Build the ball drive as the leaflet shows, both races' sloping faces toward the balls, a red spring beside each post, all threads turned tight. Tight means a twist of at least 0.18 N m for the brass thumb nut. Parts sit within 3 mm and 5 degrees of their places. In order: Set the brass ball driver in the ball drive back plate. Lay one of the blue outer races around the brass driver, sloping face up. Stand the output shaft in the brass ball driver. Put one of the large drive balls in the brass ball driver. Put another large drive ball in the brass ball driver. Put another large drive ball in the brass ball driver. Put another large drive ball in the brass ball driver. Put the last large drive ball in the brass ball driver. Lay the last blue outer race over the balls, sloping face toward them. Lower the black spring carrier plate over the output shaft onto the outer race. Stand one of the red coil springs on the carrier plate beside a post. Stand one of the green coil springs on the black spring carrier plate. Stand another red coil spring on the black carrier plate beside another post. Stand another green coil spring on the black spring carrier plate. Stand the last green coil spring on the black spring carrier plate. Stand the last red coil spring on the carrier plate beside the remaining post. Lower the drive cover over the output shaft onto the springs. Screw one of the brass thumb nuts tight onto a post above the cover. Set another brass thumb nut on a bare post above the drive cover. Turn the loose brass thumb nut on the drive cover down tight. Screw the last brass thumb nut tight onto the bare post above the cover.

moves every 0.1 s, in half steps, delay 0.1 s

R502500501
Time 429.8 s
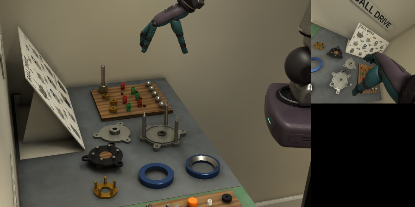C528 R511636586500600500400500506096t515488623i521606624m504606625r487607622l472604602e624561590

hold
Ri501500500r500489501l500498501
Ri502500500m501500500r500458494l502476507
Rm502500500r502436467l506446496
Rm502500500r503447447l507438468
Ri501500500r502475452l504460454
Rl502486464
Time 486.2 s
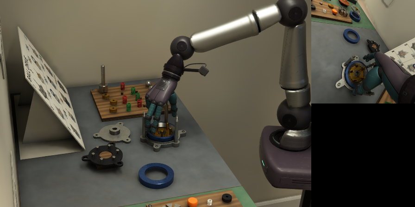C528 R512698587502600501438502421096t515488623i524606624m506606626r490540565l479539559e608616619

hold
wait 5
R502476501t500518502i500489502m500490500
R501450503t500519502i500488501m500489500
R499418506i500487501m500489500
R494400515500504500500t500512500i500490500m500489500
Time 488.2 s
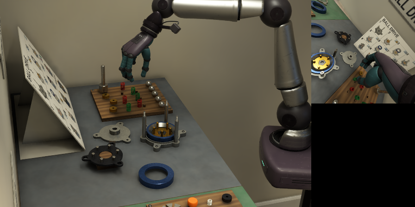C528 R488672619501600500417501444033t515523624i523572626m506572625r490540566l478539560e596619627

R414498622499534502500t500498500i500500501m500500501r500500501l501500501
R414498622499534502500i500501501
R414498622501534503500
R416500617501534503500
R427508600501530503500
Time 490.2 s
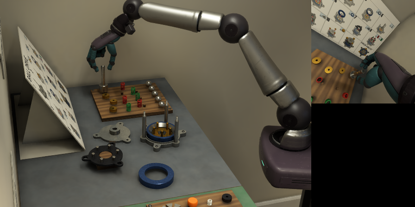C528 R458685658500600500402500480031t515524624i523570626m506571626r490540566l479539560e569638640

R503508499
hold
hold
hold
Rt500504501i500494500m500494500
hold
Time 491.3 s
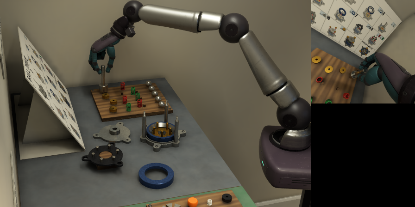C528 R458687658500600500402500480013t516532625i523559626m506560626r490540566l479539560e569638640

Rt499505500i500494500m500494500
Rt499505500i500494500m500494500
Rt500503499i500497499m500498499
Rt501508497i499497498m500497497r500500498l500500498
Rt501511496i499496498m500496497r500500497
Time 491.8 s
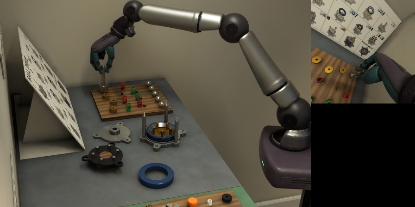C528 R458687658500600500402500480007t515533625i524554626m506556626r490540566l479539560e569638640

Rl501500497
R503488499t501510497i499494498m500494498r500500497l501500497
R503478499r500500497
R503464499499502502500r500500497l500500498
R505454496r500500497l500500498
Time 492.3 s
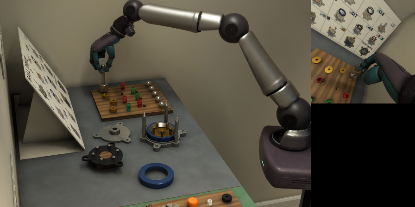C528 R458685658500600500402500480006t515535624i524554626m507556626r490540562l479539556e569638640

R513446484499504497500
R523442469500508496500r500501497l500501498
R542450441499514493500
R561464414499518488500t501510497m499494497r500501497l500501498
R574478394498522486500
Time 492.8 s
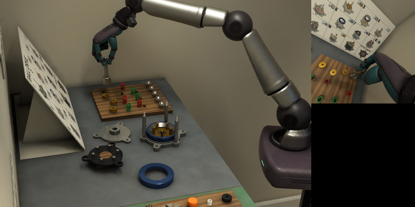C528 R462676652502600500401502486006t515535624i524554626m507556626r490541558l479540553e572635637

R577486387498524486500
R580490386498526486500r499501499l500501499
R580492386499526484500
R581494384499526484500
R580494386499526484500r500502499
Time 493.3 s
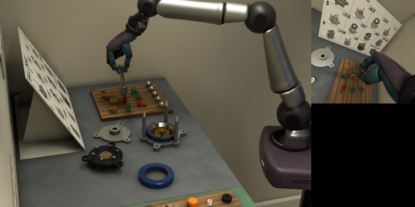C528 R478674630512599498401512502005t516535624i524554626m506556626r490542556l478542551e586623622

R580494386498526483500
R582492387498526483500
R582492387499526484500
R582494387498524486500
R576498393498524486500
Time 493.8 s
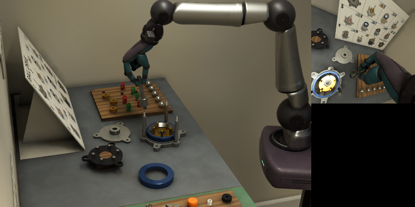C528 R496673604523597493405524521005t516535624i524554626m506556626r490543556l478542551e599617612

R568506405498522486500
R552518426499518488500
R539528448499512493500
R524532472
R515530485
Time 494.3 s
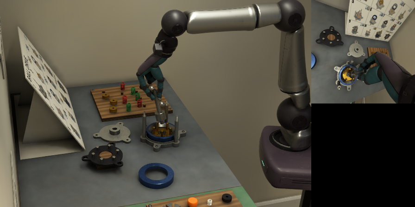C528 R505676590528595490410530532005t516535624i524554626m506556626r490543556l478542551e603616609

R507520495499502497500
R503510499
hold
hold
hold
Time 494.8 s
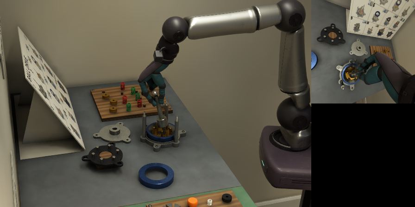C528 R506680588529595489411531533005t516535624i524554626m506556626r490543556l478542551e603616609

R501504503
R500510504
R500514504
R500512504
R500506504
R497502505
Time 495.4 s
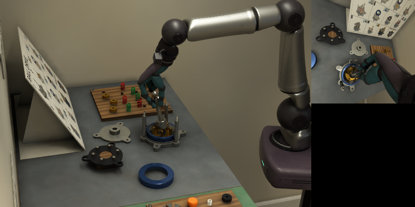C528 R506682589529595489411531533005t516535624i524554626m506556626r490543556l478542551e603616609

R495500506
R495500504499500502500
R504500502502498510500
R516500499506496519500
R528500494510498528500
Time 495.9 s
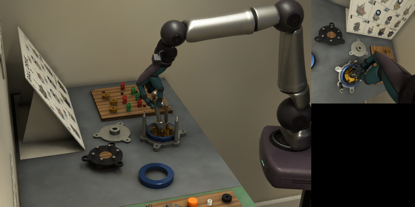C528 R505683589527596490410529532005t516535624i524554626m506556626r490543556l478542551e605616609

R534502491514498534500
R535506489513500536500
R533508488512500533500
R525508491508500524500
R516508495505500516500
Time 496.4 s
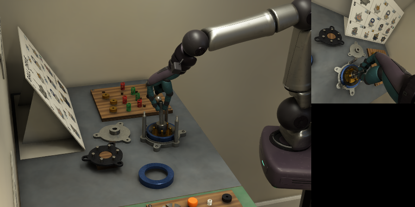C528 R510685588507600498406507533005t516535624i524553626m506556626r490543556l478542551e616614610

hold
hold
Rt502510497i498495498
hold
hold
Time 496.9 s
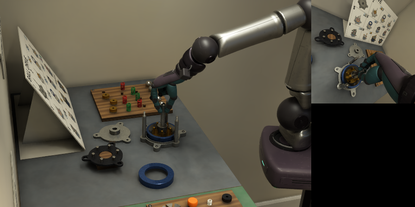C528 R511686587500600500406500533005t516535624i524554626m506556626r490543556l478542551e620614610

R504498502t501505499i499497499m500497499
Rt499500500i501500500m500501500
Rt499498500i500502500m500503500
Rt500496500i500504500m500505500
Rt500490499i500513499m500511499r500499502l500499501
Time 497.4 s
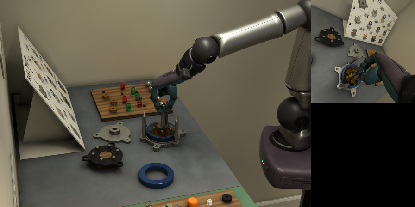C528 R512686587500600500406500533008t516533625i525555626m506557626r490543556l478542551e620614610

Rt500490500i500516500m500512500r500496504l500500503
Rt499494500i499514499m500508500r500499505l500499503
Ri499505500r500499503l501498506
Rr500501505
Rt500501500
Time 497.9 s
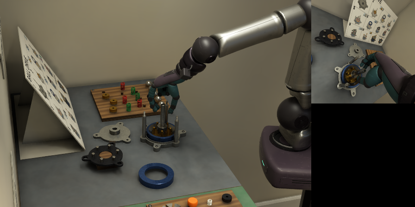C528 R512686587500600500406500533032t515524625i524571625m506569625r490541560l478540555e620614610

R501492503i500498500l500500502
R501482503i500499500r500500502l500500502
R501464503
R502450501
R502452501r500499501
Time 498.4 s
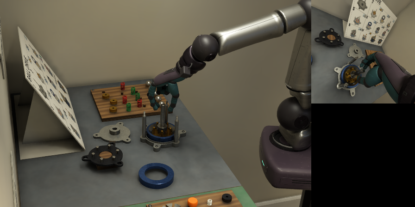C528 R512684587500600500406500533030t515524625i523569625m506569625r490541565l478539560e621614610

R502466501
hold
hold
hold
hold
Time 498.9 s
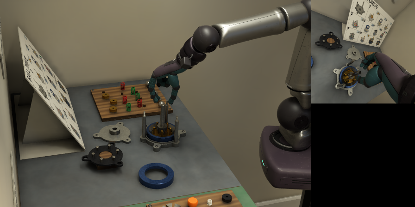C528 R512677587500600500406500533030t515524625i523569625m506569625r490540566l478539560e622614610

hold
Rt500496501i500505502m500496498
Rt500485502i498517503m499483486
Rt500473501i496528501m499476469
Rt500469498i493529497m500478459
Rt500477496i494520495m501492467
Ri495510497m501500480
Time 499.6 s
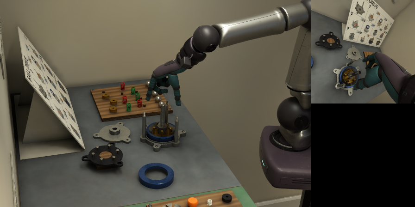C528 R512677587500600500406500533061t515496625i518600626m505543589r490540566l478539560e622614610

Rm501500491
Rm500499495
Rt500499500
hold
hold
hold
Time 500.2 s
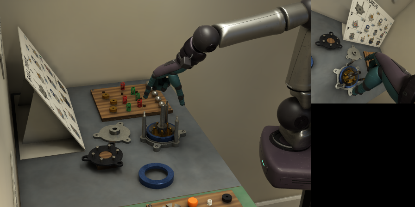C528 R512677587500600500406500533072t515488623i515606624m506543574r490540566l478539560e622614610

R502502517499492502500t500506502i500494502
R501508532499484502500t500517502i500482502
R501512555500474500500t500516501
R501516571500466500500i500488500
R502522582500458500500t500507499i500491499
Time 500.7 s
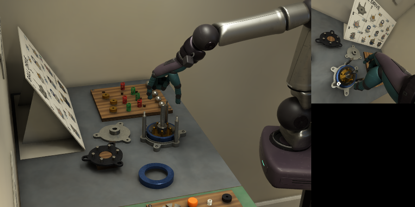C528 R512679593500600500402500522047t515504625i515588626m506543574r490540566l478539560e624614611

R502524591499454502500t500512500i500489500
R501524598499452502500t500514500i500488500
R500524599501450503500t500512500i500490500
R500526599502450501500t500508500i500495500
R500526599501450503500t500502500i500496500
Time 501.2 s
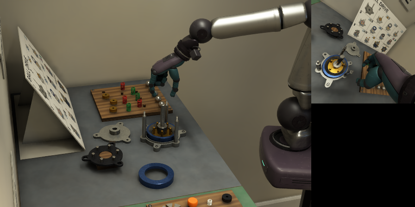C528 R512684610501600499400500492026t515518624i515574625m506543574r490540566l478539560e625614610

R500528599501450503500t500502500i500498500
R501532598501450503500i500496500
R500542581501458503500t501506499i501492499m500500498r500500498l501500498
R500552561501468503500t500501500i500499500m500501500r500500501l501500500
R501552537499480502500i500502500m500500501r500500501
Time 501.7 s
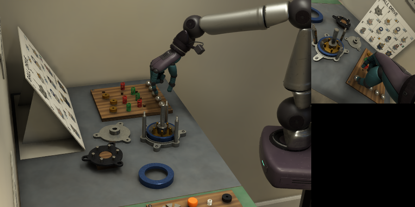C528 R511692630500600500408500460017t516524624i516568625m506543573r490540565l479539559e613614612

R503546520r500500501l500500501
R502530510500494500500
hold
hold
hold
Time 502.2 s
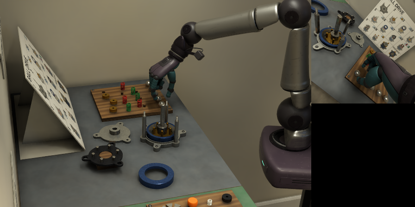C528 R511698632500600500411500455021t515522625i516572625m506543575r490540566l479539560e609615613

R503500499
hold
R503502499
R503512499500502500500
R502524496
R502532496
R502534496
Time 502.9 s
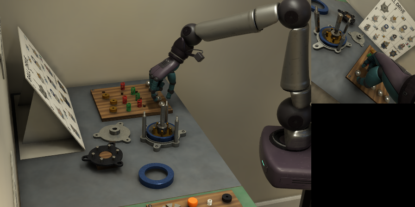C528 R511701632500600500410500456021t515522625i516572625m506543575r490540566l479539560e608615613

R503528499
R503522499
R502514501
hold
hold
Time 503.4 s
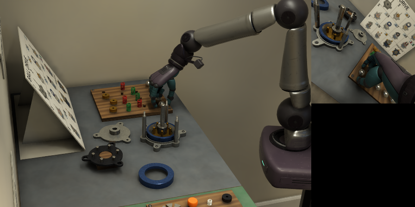C528 R511706631500600500410500456021t515522625i516572625m506543575r490540566l479539560e606615613

hold
hold
Rt500512500i500488500
Rt500505499i500496499m500500499l500500499
Rt500505500i500496500m500501500l500500499
Rt500501499i500498499l501500500
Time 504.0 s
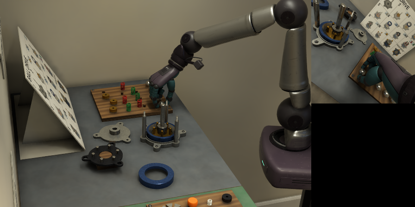C528 R511706631500600500410500456012t515528624i516566625m506543574r490540566l479539559e606615614

Rt500506499i500493499m500500499r500500499l500500499
Rt501510498i501490498m500500497r500500497l501500497
R502492501
R503480499m500500497r500500497
R503466499502500501500m500500497r500500497l501500498
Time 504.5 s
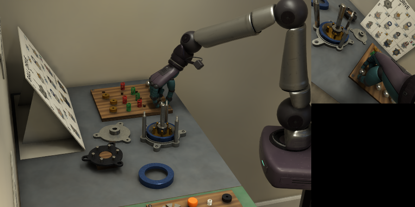C528 R511706631500600500410500456010t515529624i516564625m506544572r490540563l479539557e606615613

R503452495502498501500m500500497l500500498
R504438488503490504500m500500497r500500497l500500498
R507426479502482505500m500500497r500500497l500500498
R510426469504472509500
R512436459506464510500m500500497r500501497l500501498
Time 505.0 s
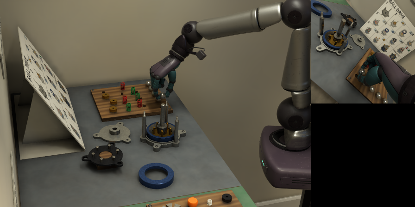C528 R512694628497600501414498449010t515529624i516564625m506544567r490540559l479539553e612614612

R514452451505458512500
R516464448507456513500m500500497
R516470448507454513500
R516474448507454513500m500501498r499501499l500501499
R514476447507454513500
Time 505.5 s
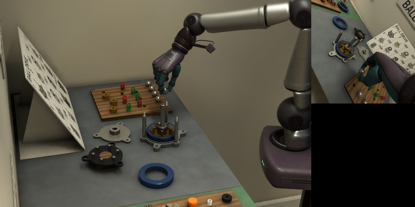C528 R514686619489599504431495427010t515529624i516564625m506544563r490541557l479540552e616614611

R514476447507454513500
R514474447507454513500r500502499l500501499
R516474448507454513500
R516476448505454512500
R516478448505454512500
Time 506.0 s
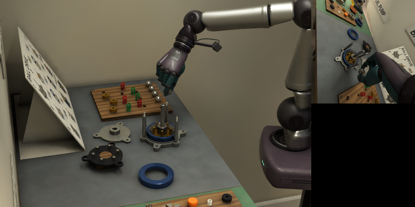C528 R516681609479598504458495409011t515529624i516564625m506545563r490543556l478542551e619614611

R515480449506454514500
R515484449506454514500
R515496449506454514500
R516510448507454513500
R514538451507458513500
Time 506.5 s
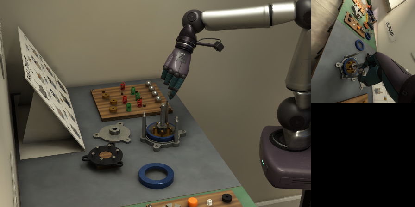C528 R519679598469595500489497401011t515529624i516564625m506545563r490543556l478542550e619614611

R512570455506460510500
R510590464504468509500
R508590477502478505500
R506576488
R505560494499494502500
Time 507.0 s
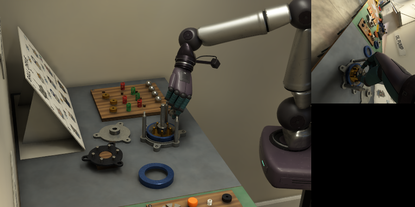C528 R520693590464593495513500401011t515529624i516564625m506545563r490543556l478542550e615614611

R504544497
R503532499
R502520501
hold
R503504504502500501500
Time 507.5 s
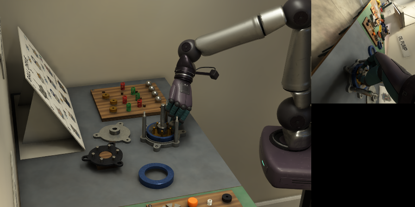C528 R520701589463593494515500401011t515529624i516564625m506545563r490543556l478542550e611615611

hold
R502500501
R502498501
hold
R502498501t500504499i500496499
Rt500499500i500499500
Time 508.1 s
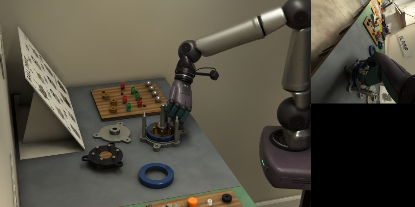C528 R521701589463593495515501401011t515529624i516564625m506545563r490543556l478542550e611615611

Rt500498500i500502500
Rt500496500i500504500
hold
Rm500499502r500499502l500499501
Rm500499506r500498504l500499503
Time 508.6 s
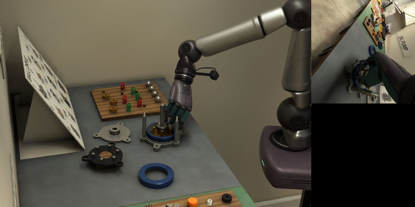C528 R521701589463593495514501401017t515525624i515568625m506545563r490543556l478542550e611615611

Rr500497505l501498506
R502492501m500500506r500499506l500499504
R502478501m500500502
R501462503m500500502r500500502l500500502
R502446505m500500502r500500502
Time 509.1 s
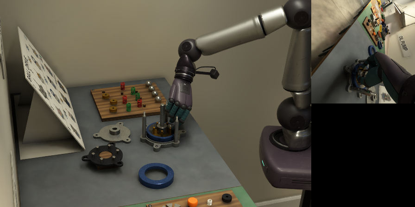C528 R521700589463593495514501401017t515524624i515569625m506544570r490541563l478540556e612615611

R500428513499504497500r500500502
R497408523498508495500m500500502r500500502l501500502
R491400543497516492500m500500502r500500502
R484404569496526487500m500500502
R479428591497536480500m500500502l500499501
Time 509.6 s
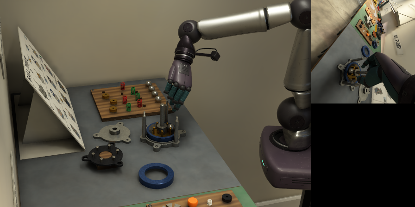C528 R520684594465594496509499400017t515524624i515569625m507543572r490541565l479540559e616614611

R474460606494542477500
R473492612494544477500
R472516614494546477500
R474532615494546477500
R474542615494546477500
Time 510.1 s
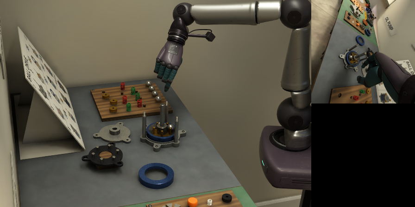C528 R515679615480598500480496402017t515524624i515569625m507543574r490541566l478539559e610615613

R473548617496546478500
R474552615496544478500
R476556602495540479500
R482562581498532483500
R489562555498522490500
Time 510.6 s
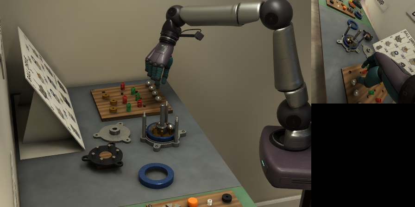C528 R510689637496600500451498413017t515524624i515569625m507543574r490541566l478539559e597618618

R495554531
R499540515499506497500
hold
R502510501
hold
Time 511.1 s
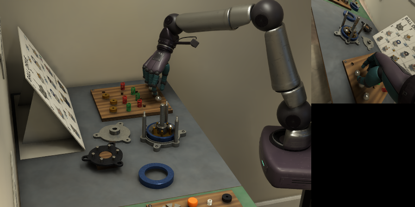C528 R508698642500600500445500417017t515524624i515569625m507543574r490541566l478539559e591620621

hold
R502500501
hold
R502506501t500497500i500503500
R501520498
R501530498
R501534498502500501500
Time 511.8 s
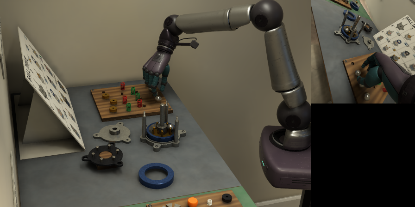C528 R508700642500600500445500417020t515523624i515571625m507543574r490541566l478539559e590621621

R503530499
R503524499
R501516498
R501510498
hold
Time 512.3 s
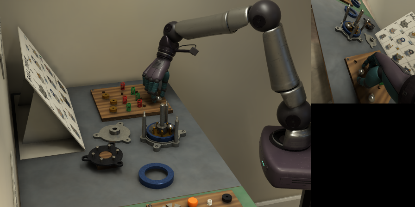C528 R508706642500600501445500417021t515522624i515572625m507544574r490541566l478539559e589621622

hold
hold
Rt500507500i500494500
Rt500503500i500497500
Rt500507499i500494499m500500499r500500499l501500499
Rt500505500i500495500m500500501r500499500l501500500
